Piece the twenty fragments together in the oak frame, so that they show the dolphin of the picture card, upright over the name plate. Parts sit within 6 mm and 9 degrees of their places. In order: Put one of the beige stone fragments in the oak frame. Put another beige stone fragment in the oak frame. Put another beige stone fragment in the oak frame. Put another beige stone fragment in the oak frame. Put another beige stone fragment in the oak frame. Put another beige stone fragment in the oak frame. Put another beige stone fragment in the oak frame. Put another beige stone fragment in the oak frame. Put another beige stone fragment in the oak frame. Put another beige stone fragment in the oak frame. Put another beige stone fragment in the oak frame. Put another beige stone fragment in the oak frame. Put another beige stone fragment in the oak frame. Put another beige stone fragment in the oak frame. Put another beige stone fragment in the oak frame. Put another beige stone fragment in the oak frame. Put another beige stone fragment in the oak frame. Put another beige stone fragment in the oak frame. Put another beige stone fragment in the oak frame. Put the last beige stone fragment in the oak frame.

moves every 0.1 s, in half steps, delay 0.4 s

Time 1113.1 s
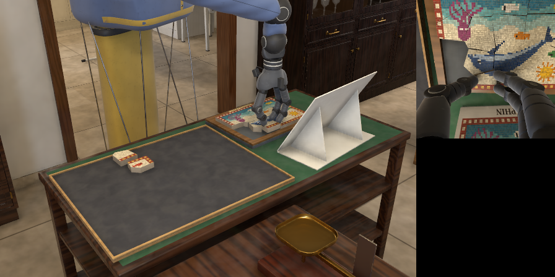C527 R548661602500600501582500558030t500473677i515524678m485528678e450536579

R500496502t500508497i500494498m500495498
Rt500501499i500501499m500499499
Rt500496500i500505500m500502500
Rt500495500i500506500
Rt500495500
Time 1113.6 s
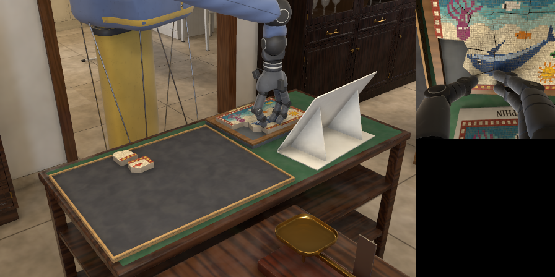C527 R548661602500600501582500558030t500473677i515524678m485528678e451537579

Ri500502500
Rt500499500
hold
hold
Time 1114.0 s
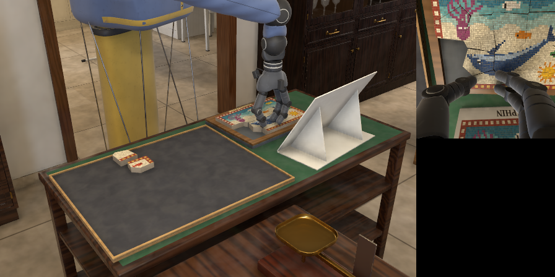C527 R548661602500600501582500558038t500469676i515530678m485529678e451537579

R498488502t500498500i500502500m500503500
R496478501
R486470496m500502500
R473468490t500498500i500503500m500502500
R452474481500498500500e454480485
R434480472500496500500
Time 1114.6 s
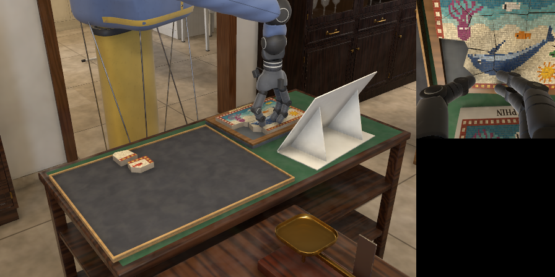C527 R548659602500600501582500558042t500467676i515531678m485531678e450536578

R413488460500496500500m500501500
R398496454500496502500
R390496451500496502500
R392496451500496500500
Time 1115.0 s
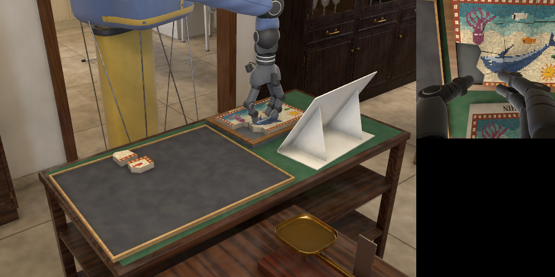C527 R538654598500600500581500559046t500465676i515534678m485533678e439531575

R390496451500496500500e388494489
R390496451500496502500e391494496
R392498451500496502500e395496500
R390498449500496502500
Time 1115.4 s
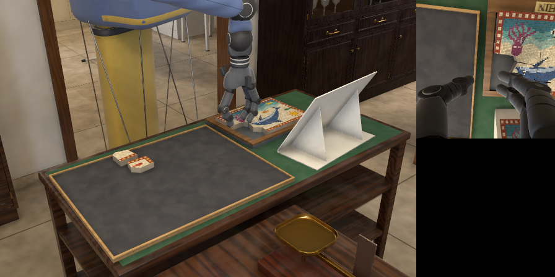C527 R515654587500600500579500562046t500465676i515534678m485534678e415531572

R390498451500494500500
R388498451
R390496451500496502500
R392496451500496502500
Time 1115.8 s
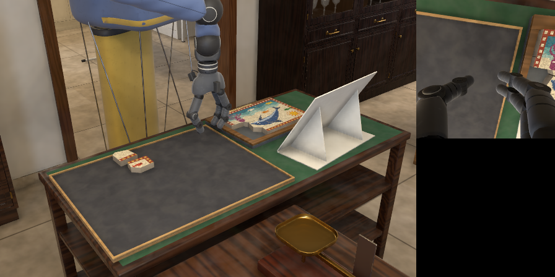C527 R491654577500600500577500564046t500465676i515534678m485534678e390530572

R390496451500496502500
R390496451500496502500
R403494457500496500500
R417494463500496500500
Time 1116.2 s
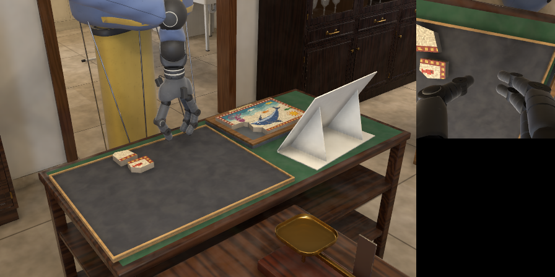C527 R467654566500600500574500567046t500465676i515534678m485534678e366531577

R436492472
R451494478
R470494487498498502500
R481494493
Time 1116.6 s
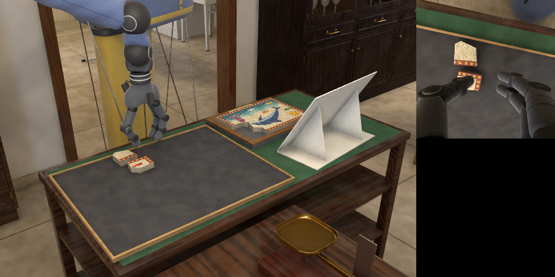C527 R445653557500600501572499569046t500465676i515534678m485534678e347532584

hold
R498496502500500500500
hold
hold
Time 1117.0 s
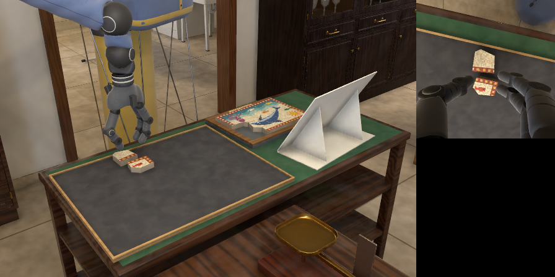C527 R437653553500600500571500570046t500465676i515534678m485534678e341532587

R495506507i500499500e496516501
R490514513500502500500t500503499i500497499m500498499
R485520518500504500500t500502500i500498500m500498500
R483520522t500504499i500497499m500497499
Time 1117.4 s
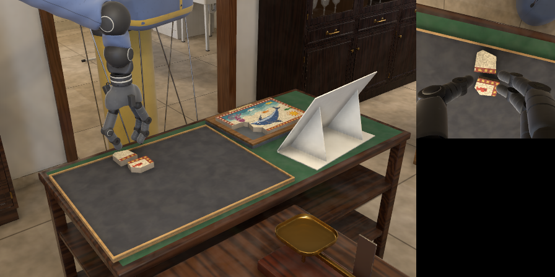C527 R436653553500600500571500570046t500465676i515534678m485534678e341532587

R483526522500502500500t500508498i500494499m500494499
R485526516500502500500t500499500i500500501m500500501
R493522509t500497501i500502501
R497514504m500503501
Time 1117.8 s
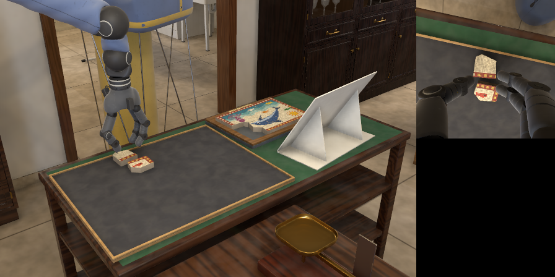C527 R434657556500600500573500569042t500467676i515532678m485532678e339534589

R499510504
R499504504
R500500502
hold
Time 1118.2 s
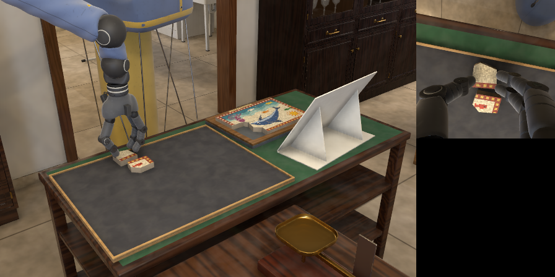C527 R432663558499600500573500568042t500467676i515532678m485531678e338535589

Rt500504500i500494500m500495500
Rm500499500
Rt500504500
Rt500504501i500494500
Rt500504501i500494500
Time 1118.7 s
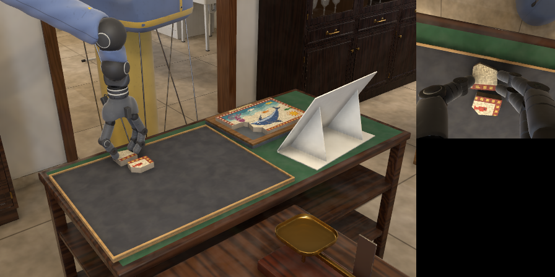C527 R432664558500600500573500568042t500467676i515532678m485532678e338535589

Rt500505500i500494499
Rt500506499i500493499
Rt500502499i500493499
Rt500504499i500496499m500498500
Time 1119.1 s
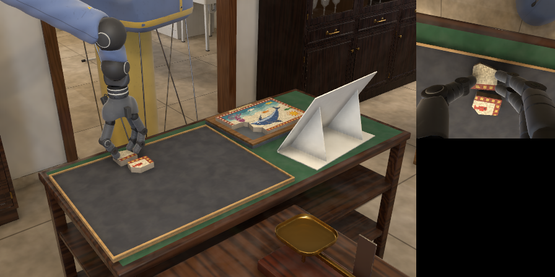C527 R432663558500600500573500568036t500471677i515527679m485531678e338535589

Rt500509498i500493498m500494499
Rt500513496i500490497m500491498
Rt500514495i500489496
hold
hold
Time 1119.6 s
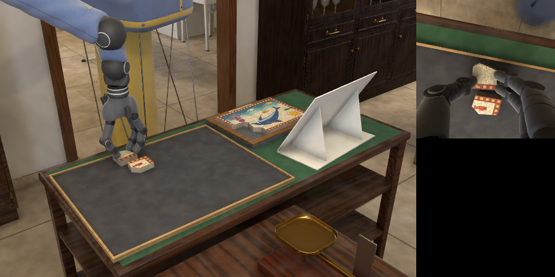C527 R432663558500600501573500568033t500472677i515526679m485529678e338535589

R501484504m500492498
R503468505500502500500
R513454508500506500500
R524450516500512500500
R543456525500522500500
R562468534500532502500
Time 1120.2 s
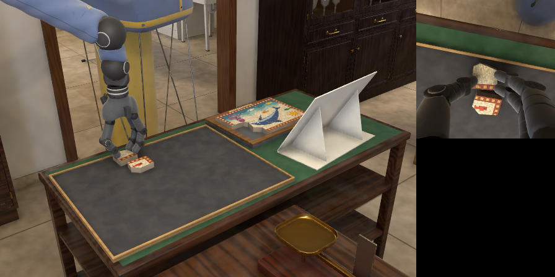C527 R432662558500600500573500568033t500473677i515526679m485529678e338534589

R582484543500540502500
R598494549500548500500
R601496552500552500500e593498464
R601496554500552500500e594498468
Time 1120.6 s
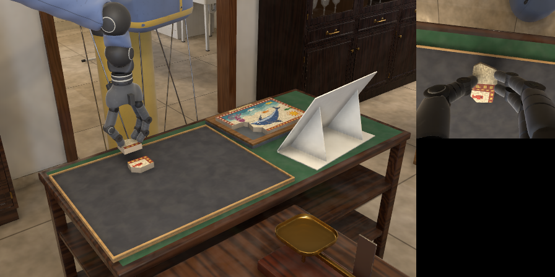C527 R439653561500600500582500558033t500473677i515526679m485529678e343534587

R603494554500552500500e600502471
R601496554500552500500e601506475
R603496554500552498500e600502479
R603498554500552498500
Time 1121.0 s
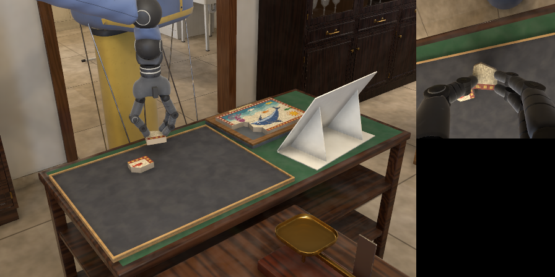C527 R461652571499600500597501525032t500473677i515526679m485529678e362534578

R603496552500552500500
R603496554500552500500
R601498554500552498500e612482495
R597502553498552498500e611484501
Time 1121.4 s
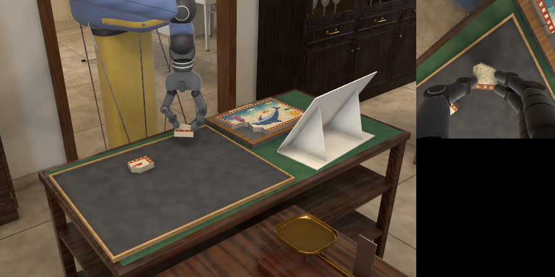C527 R483652581499600500599501486032t500473677i515526679m485529678e385534573

R592502548498548498500e598502505
R577510542500540498500e584516507
R560510531500530498500
R545508523500522498500
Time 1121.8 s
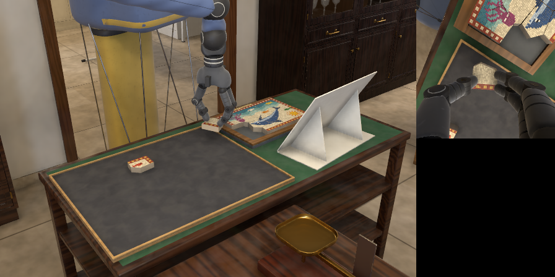C527 R506652591500600501586501449032t500473677i515526679m485529678e410532571

R528506518500516498500
R516504513500510500500
hold
hold
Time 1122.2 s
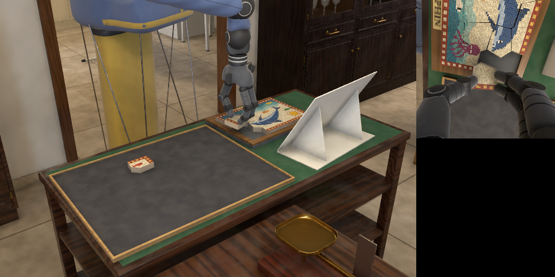C527 R522655599500600501568501427032t500473677i515526679m485529678e425535573

hold
R499498504
R501500504
R502502502
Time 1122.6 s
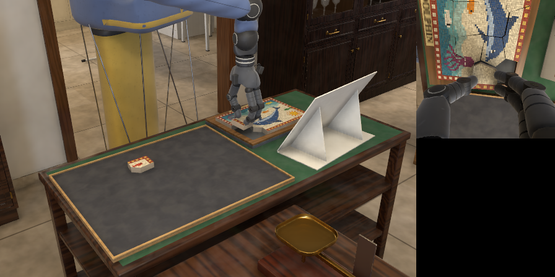C527 R526656601500600501563501423032t500473677i515526679m485529678e428536573

R502504502
R499506504
R499508504
R499506504498502500500
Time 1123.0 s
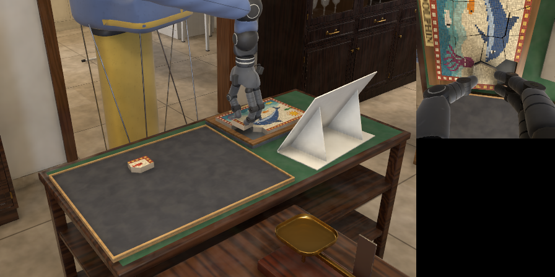C527 R526657601500600501564501423032t500473677i515526679m485529678e428537573

R501504506
R501504508
R499506506
R499506504
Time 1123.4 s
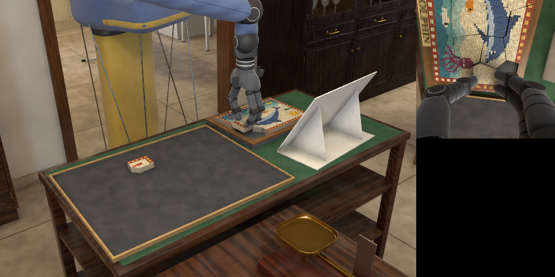C527 R526659601500600501563500422032t500473677i515526679m485529678e429538573

R500504502
R500500502
hold
Rt500512496i500490497m500493498
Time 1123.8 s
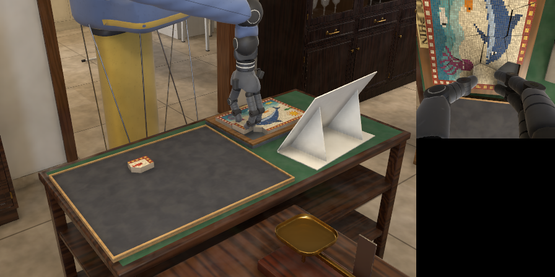C527 R526661601500600500563500422032t500473677i515526679m485529678e429539573

Rt500505498i500496498m500496499
Rt500498499i500502499m500500499
Rt500495500i500504500m500501500
Rt500495500i500505500m500502500
hold
Rt500499500i500502500
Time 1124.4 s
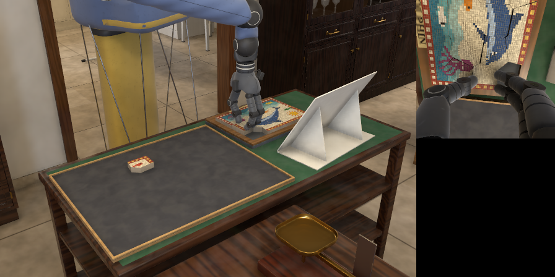C527 R526662601500600500563500422033t500472676i515526678m485529678e429539573

hold
hold
R498488502
R496478501
R489470494
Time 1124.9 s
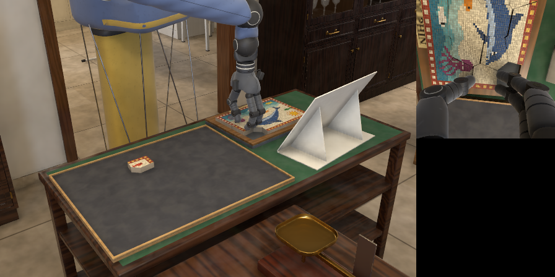C527 R526661601500600500563500422041t500468677i515531678m485531678e429539573

R478468486
R462472474e451486492
R443480461e435486490
R425488448e414492491
R412496440e402500493
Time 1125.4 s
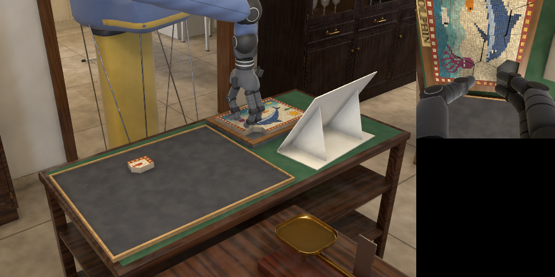C527 R525657600500600500563500422041t500468677i515531678m485531678e425537573

R407494431500502500500e399496497
R405498433e399496501
R405498433
R407498433
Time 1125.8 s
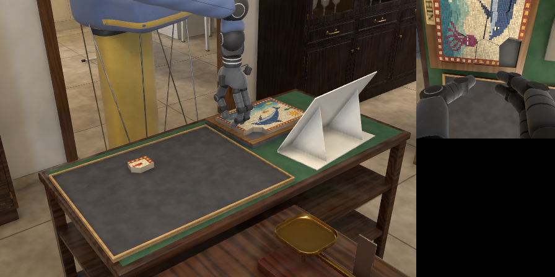C527 R511654591500600500563500422041t500468677i515531678m485531678e407534571

R407496433
R407496433
R405496433e414498517
R405496433e420492518
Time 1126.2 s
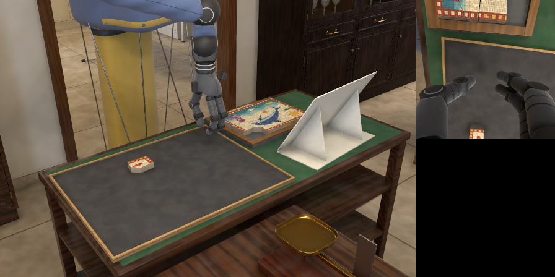C527 R490654576500600501562500422041t500468677i515531678m485531678e385534573

R407496433
R409496433
R416494441
R427494450
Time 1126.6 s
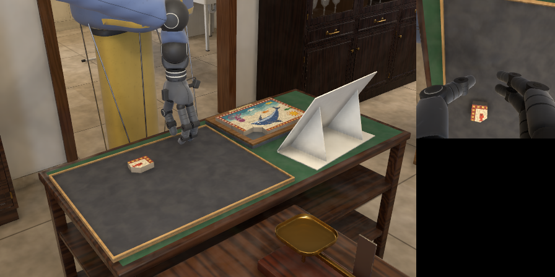C527 R469654561500600501562500422041t500468677i515531678m485531678e366533577

R445494461
R460492472
R474492482
R483494491
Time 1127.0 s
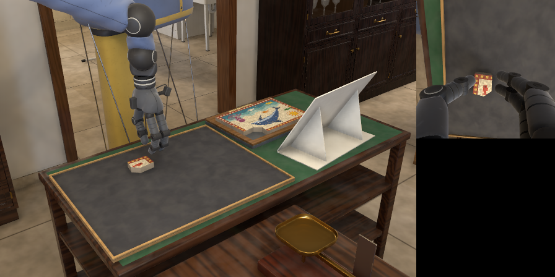C527 R449654547501600501562500422041t500468677i515531678m485531678e351533582

R492496499
hold
R500496502500502500500
hold
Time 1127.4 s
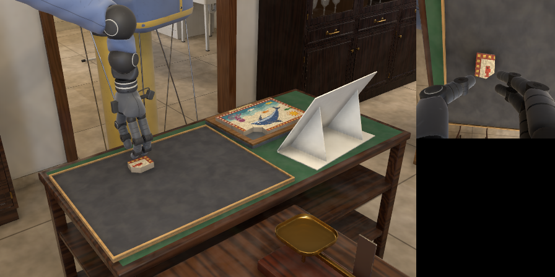C527 R441653542500600500562500422041t500468677i515531678m485531678e347534584

R499498504
R505504509t500503499i500497499m500498499
R512512514t500502500i500498500m500498500
R521518519t500504499i500497499m500497499
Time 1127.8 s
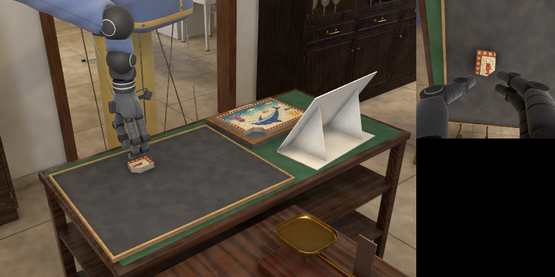C527 R440653541500600501562500421041t500468677i515531678m485531678e347534584

R525522522t500507498i500494499m500494499
R521524521t500501500i500499500m500499500
R516524517t500497501i500501501m500501501
R507520509e517502493
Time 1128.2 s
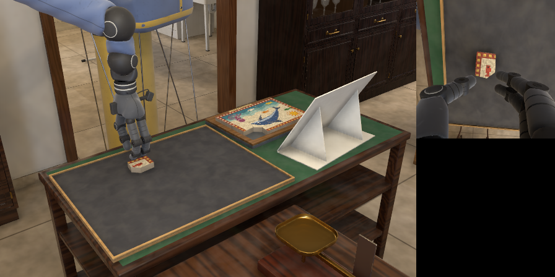C527 R442655543500600501562500421037t500470676i515529678m485529678e349534583

R501514504e511498496
R499508504
R499504504
hold
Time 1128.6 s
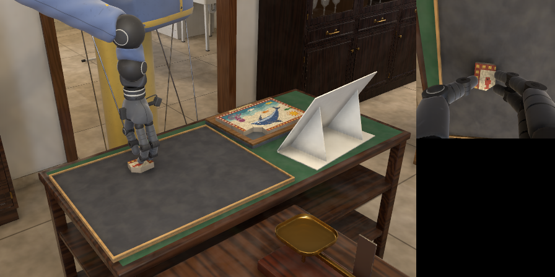C527 R447661546500600501562500421034t500471676i515528678m485528678e353535582

R500498502
Rt500504500i500496500m500496500
Ri500495500m500495500
Rt500505500i500495500
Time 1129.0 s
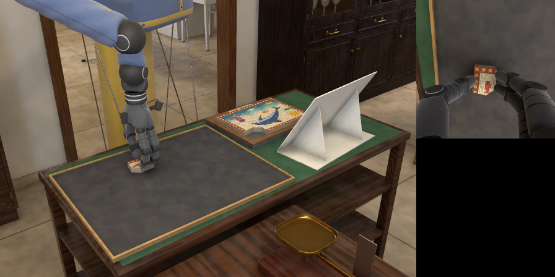C527 R447664546500600500562500421036t500469676i515528678m485528678e354535582

Rt500504500i500495500m500495500
Rt500504500i500495500m500495500
Rt500499500i500495500m500494500
Ri500499500m500494500
Rt500502499i500498499m500498499
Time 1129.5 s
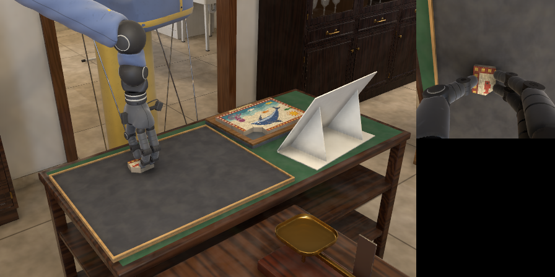C527 R447663546500600500562500421029t500474676i515524678m485526678e354535582

Rt500507498i500496498m500496498
Rt500511497i500492497m500492497
Rt500514496i500490497m500490497
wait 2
R499484504
R501468504500498500500
R507454507500492500500
R515450510500486500500
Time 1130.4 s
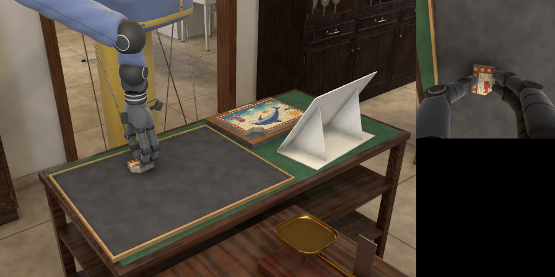C527 R447663546501600500562500421027t500473677i515522678m485524678e354535582

R524456516500474502500
R535470524500462502500
R548482528500450500500
R556492533500442500500
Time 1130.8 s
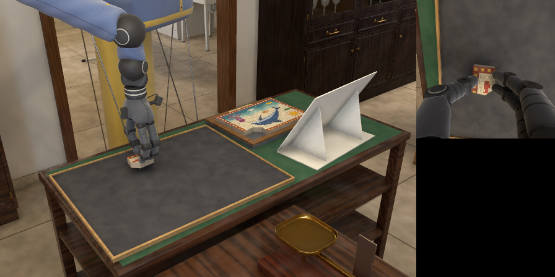C527 R448657547501600500565500424027t500474677i515522679m485524679e352534582

R557496535500438500500
R559496537502436500500e555490482
R557496537502438500500
R559494535500438500500
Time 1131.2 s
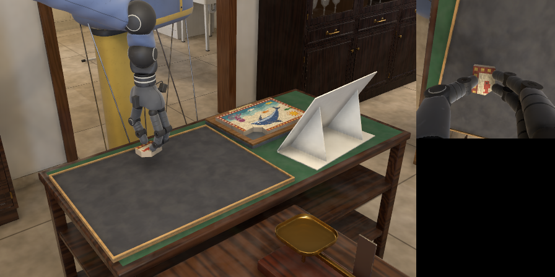C527 R457652551500600500585500448027t500474677i515522679m485524679e359533579

R557496537500436500500
R559496535500436500500
R557496535500438500500
R559496535500438498500e556494492
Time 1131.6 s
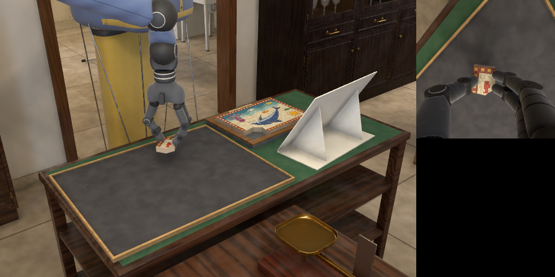C527 R470652558500600501600500493027t500474677i515522679m485524679e371531576

R559496535500438498500e558492493
R559494535500438500500e560494491
R557496537500438500500e561498495
R559496535500438498500e559494497
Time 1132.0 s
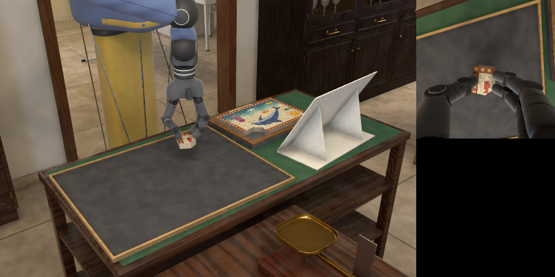C527 R483652565499600501591500541027t500474677i515522679m485524679e384531573

R557496535500438498500
R557496535500438500500
R557496535500438500500
R559496537500436500500
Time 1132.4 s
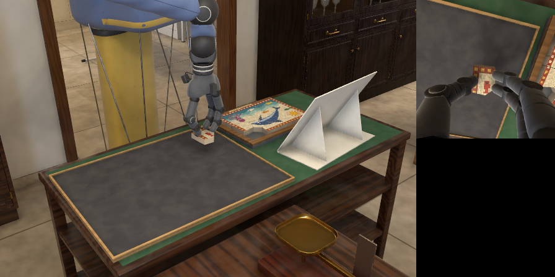C527 R496652572499600500562500578027t500474677i515522679m485524679e397529572

R557494537498438498500e564490506
R559496537498436498500
R559498535500436498500
R555502535500440500500
